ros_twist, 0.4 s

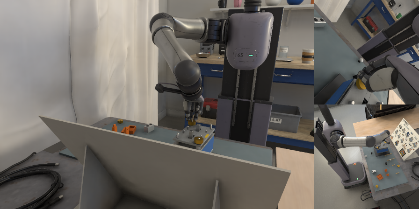R 431 -113 866, 0 -1 -100, -100 1 0, 0, tips 24 43 98, 19 48 105, 4 50 105, -8 36 48. Base. Camera 1100 101 1146, -85 -43 -31, -45 89 0

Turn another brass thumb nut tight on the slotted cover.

twist: {linear: {x: -0.002, y: 0.000, z: 0.001}, angular: {x: 0.00, y: 0.00, z: 0.00}}
gripper: {position: 0.043}
thumb: {thumb_x: -0.015, thumb_y: -0.080, thumb_z: 0.011}
index: {index_x: 0.003, index_y: 0.040, index_z: 0.007}
middle: {middle_x: 0.003, middle_y: 0.044, middle_z: 0.010}
ring: {ring_x: 0.000, ring_y: -0.002, ring_z: 0.010}
cmd_vel: {linear: {x: 0.000, y: 0.000}, angular: {z: 0.000}}
